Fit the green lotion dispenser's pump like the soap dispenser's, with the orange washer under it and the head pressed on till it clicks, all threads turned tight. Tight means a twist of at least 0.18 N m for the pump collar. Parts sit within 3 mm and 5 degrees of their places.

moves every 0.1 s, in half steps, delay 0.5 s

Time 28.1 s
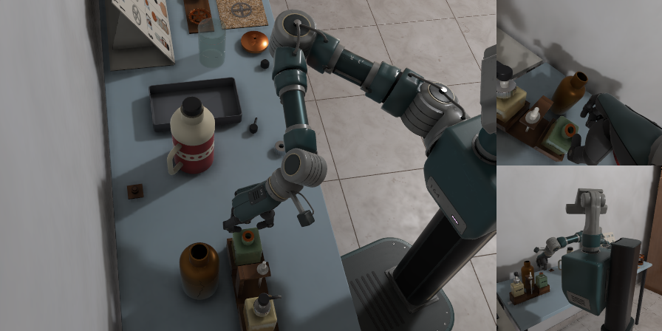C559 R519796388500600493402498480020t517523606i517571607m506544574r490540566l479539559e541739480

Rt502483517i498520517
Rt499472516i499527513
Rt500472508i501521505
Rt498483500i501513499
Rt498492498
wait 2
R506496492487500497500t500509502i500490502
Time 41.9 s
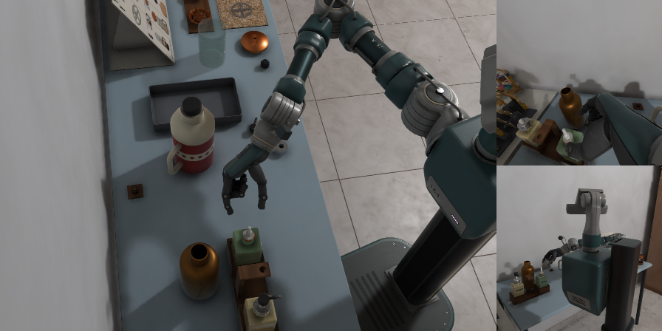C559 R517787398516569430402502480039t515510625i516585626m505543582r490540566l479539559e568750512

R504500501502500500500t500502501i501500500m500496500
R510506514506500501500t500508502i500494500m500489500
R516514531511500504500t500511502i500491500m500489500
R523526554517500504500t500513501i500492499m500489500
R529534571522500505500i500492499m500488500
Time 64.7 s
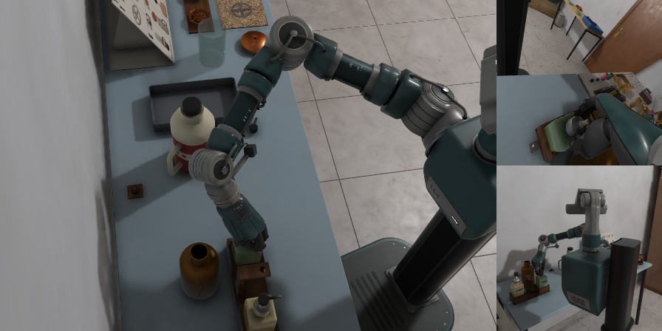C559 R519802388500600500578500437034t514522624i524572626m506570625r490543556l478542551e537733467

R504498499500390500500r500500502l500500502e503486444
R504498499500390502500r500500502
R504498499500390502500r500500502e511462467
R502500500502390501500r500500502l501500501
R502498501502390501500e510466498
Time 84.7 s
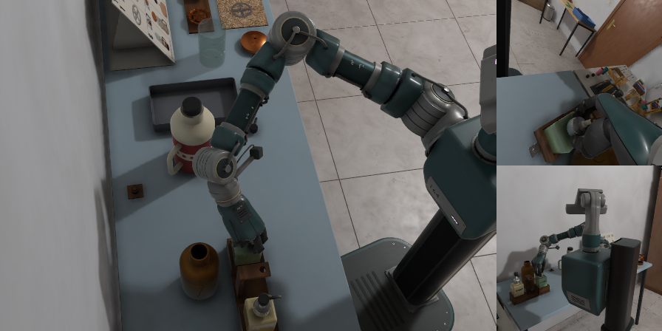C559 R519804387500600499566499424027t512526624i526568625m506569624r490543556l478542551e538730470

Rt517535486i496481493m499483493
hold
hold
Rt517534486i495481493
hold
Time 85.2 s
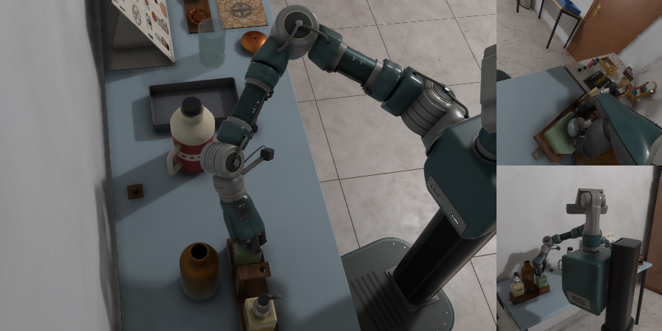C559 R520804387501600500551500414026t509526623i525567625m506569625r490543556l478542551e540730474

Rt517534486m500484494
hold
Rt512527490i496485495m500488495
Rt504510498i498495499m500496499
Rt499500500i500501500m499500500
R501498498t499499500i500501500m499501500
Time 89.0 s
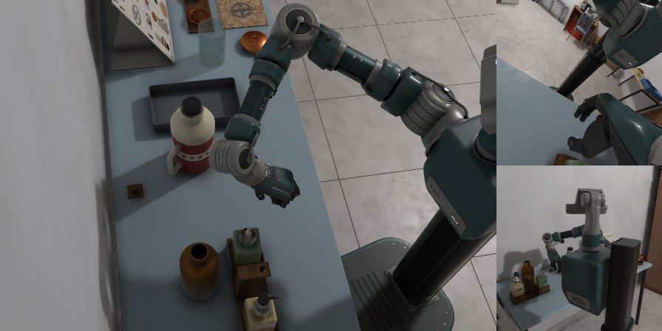C559 R534797412500600499599500513036t515521625i524573625m506573625r490540566l478539559e541731476

R510516543502446500500
R509516545502444500500
R505514548500444500500e515506529
R505514546500446500500e518506533
R504514544500446502500e521510536
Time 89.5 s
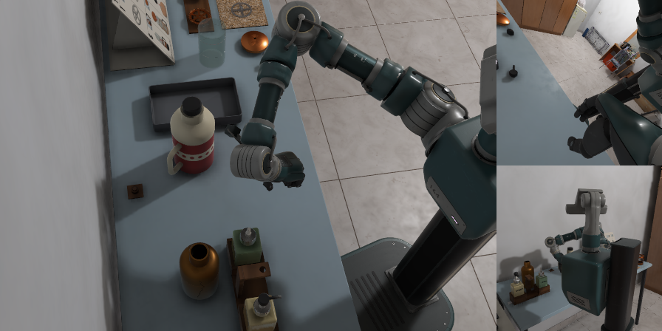C559 R538801424500600499580501560036t515521625i524573625m506573625r490540566l478539559e542732479

R504516544502444501500e524516542
R502514545502444500500e531514546
R500514545502446500500
R498514546500446500500
R496514544500444502500
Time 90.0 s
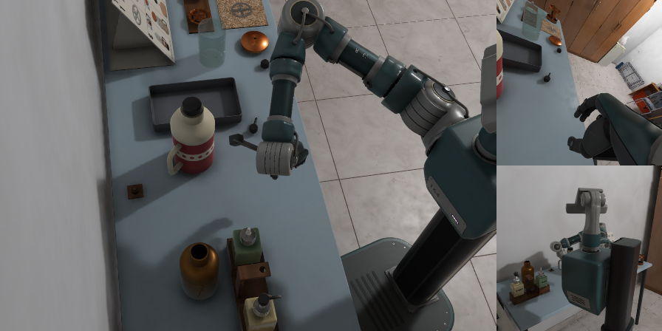C559 R539806436500600499540501592036t515521625i524573625m506573625r490540566l478539559e545734486

R494514543500444502500
R492514543500444500500
R489516542500446500500
R485516542500446502500e602558564
R483514543500444502500e612544558
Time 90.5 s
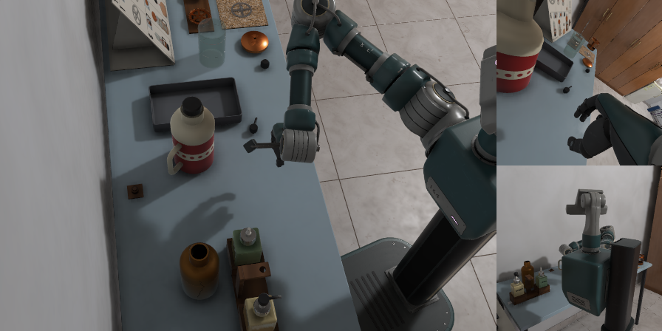C559 R539810449501600500490500599036t515521625i524573625m506573625r490540566l478539559e554739499

R483512543500444502500e620534548
R482512545500444502500e624530539
R479512542500444502500e618524530
R480514544500444502500e609520517
R479514542500444502500
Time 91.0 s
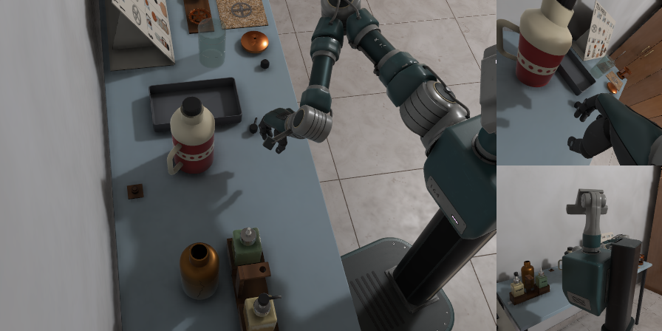C559 R536814461501600499442501582036t515521625i524573625m506573625r490540566l478539559e576752517

R481514541498444500500
R481514541498444500500
R479512542499446502500e546486502
R482510537500454502500e525488500
R486508528500464502500e511482502
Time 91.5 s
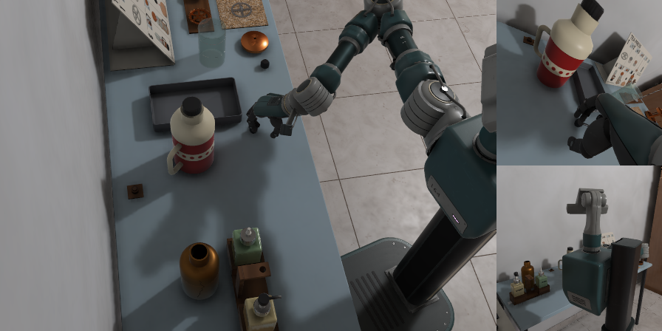C559 R530818472501600500409501542036t515521625i524573625m506573625r490540566l478539559e605759526

R493504514500480502500
hold
hold
hold
hold
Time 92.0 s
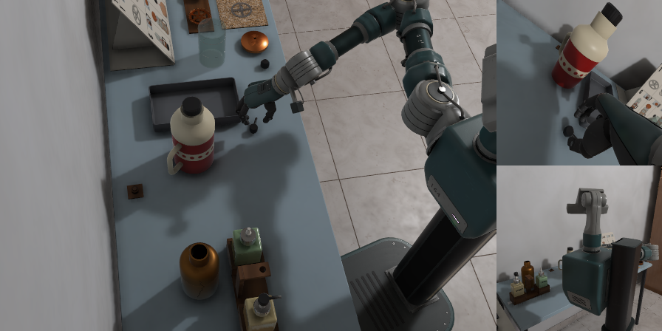C559 R525822484501600500400501495036t515521625i524573625m506573625r490540566l478539559e619756527

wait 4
R499500496
hold
hold
hold
R501514496
R503528493500498498500
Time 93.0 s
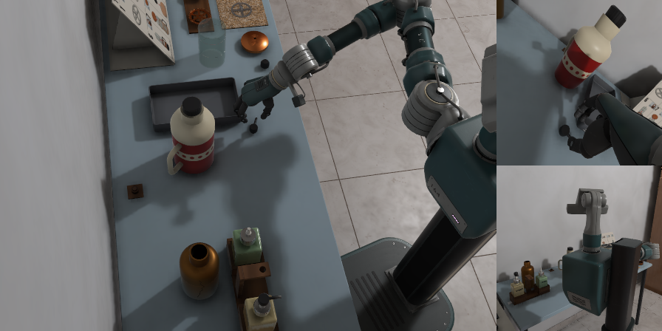C559 R524822486500600500401500486036t515521625i524573625m506573625r490540566l478539559e620755527

R504532493
R503530493
R503526495
R501522496e494510499
R501514498
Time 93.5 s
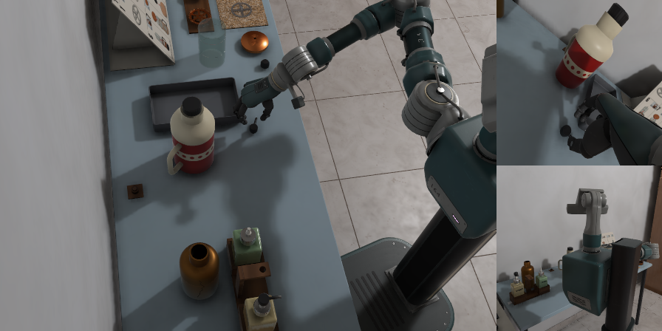C559 R524824485500600500401500486036t515521625i524573625m506573625r490540566l478539559e619755527

hold
hold
hold
hold
hold
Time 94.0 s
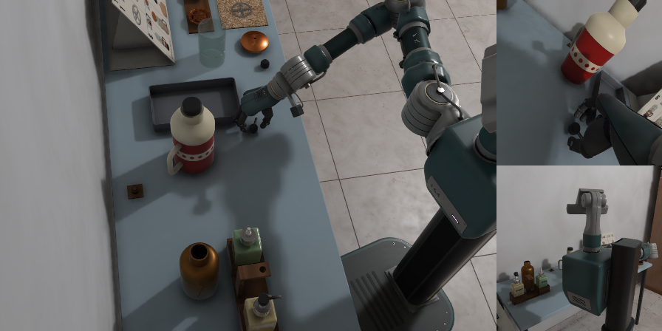C559 R525832484501600500401501485036t515521625i524573625m506573625r490540566l478539559e616756527

hold
R501502498t500506500i500495500m500495500
R502504500
R500504500t500506500i500495500m500494500
Rt500506500i500495500m500494500
Rt500505500i500495500m500495500
Rt500505500i500494500m500494500
Rt500501500i500499500m500494500
Rt500505499i500498499m500498499
Rt501512496i499495498m500497497r500500498l501500499
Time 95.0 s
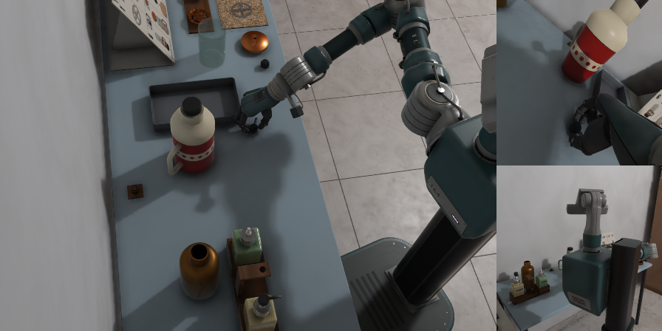C559 R525833484501600500401501485024t515527625i524567626m506567626r490540566l478539559e616756527

Rt501516495i499493498m500496497r500500497l501500497
Rt501514496m500495498
Rm499494498r500500497l501500497
R501494496i499492498r500500497
R501476496t501513496r500500497l501500498
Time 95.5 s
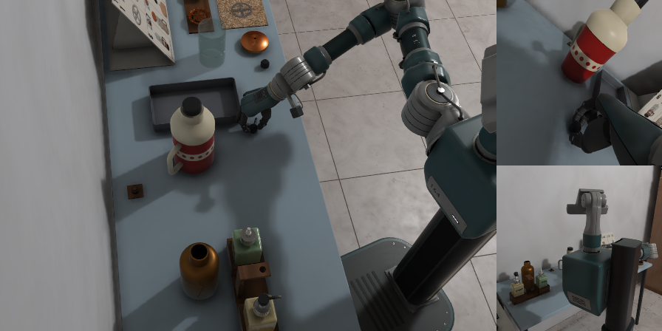C559 R525833484501600500401501485018t515530625i524564625m506562626r490540566l478539559e616756527

R502456489500504500500t501514496m500494498r500500497l500500498
R500448463500512500500l500500498
R497450435500522500500t502515496r500501497l500501498e471518499
R494454413502530500500i498492497m500494497
R493456403502534500500t502516495i498491497m500493497l500501499
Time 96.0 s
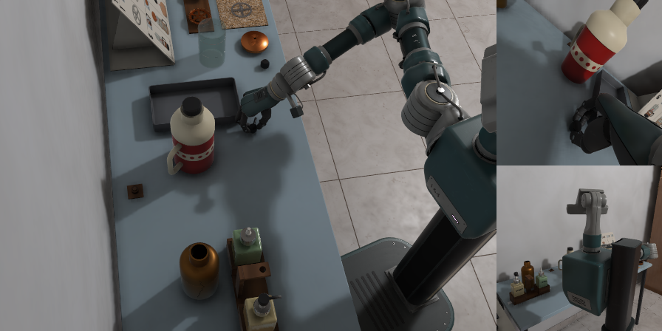C559 R525832484501600500401501485016t515532624i524564626m506562625r490540562l479539555e616756527

R495458399500534500500t502517494i498490497m500492497r499501498l500501499
R495458399500534500500
R496456398500536500500l500501499
R496456398500536500500r500502499
R496458398500536500500
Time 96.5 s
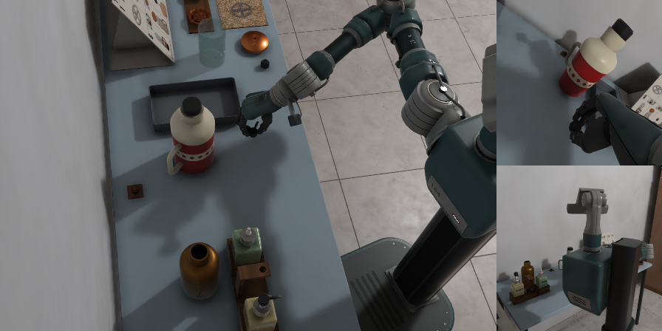C559 R524819470501600500400501503016t515532625i524564625m506562625r491541558l479540552e610758526

R496458398500536500500e367448400
R497458400500536500500
R497456400500536500500
R499456400500534498500
R499458400500534498500e438442377
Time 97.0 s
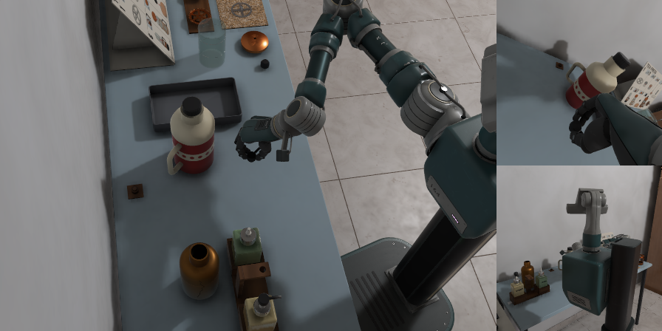C559 R522808443500600500406500535016t515532624i524564626m506562625r490542556l478541551e574751516

R499458400500534500500e457420370
R497456400500534502500e477410370
R498458404500534500500e495414376
R498462414500530500500e508424387
R498470433500524500500e508452414
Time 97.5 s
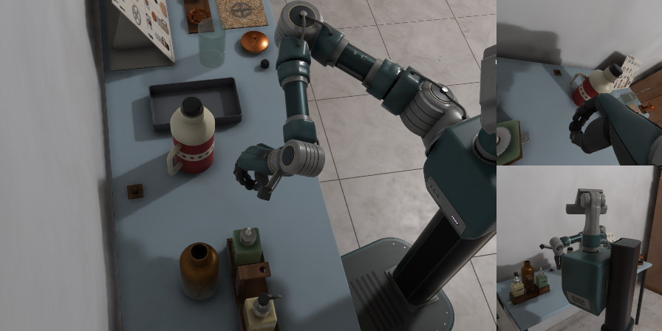C559 R521797417501600500422501563016t515532624i524564625m506562625r490543556l478541551e544738485

R501478452498516500500e503482444
R502488475498508500500e500498473
hold
hold
hold
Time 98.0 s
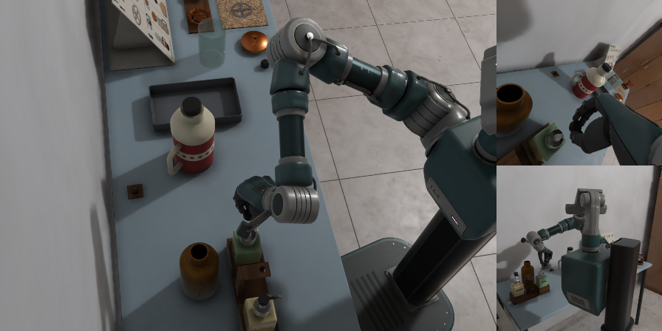C559 R519786392500600501445500583016t515532624i524564625m506562625r490543556l478541551e539716451

R502500500500500500500
hold
hold
hold
hold
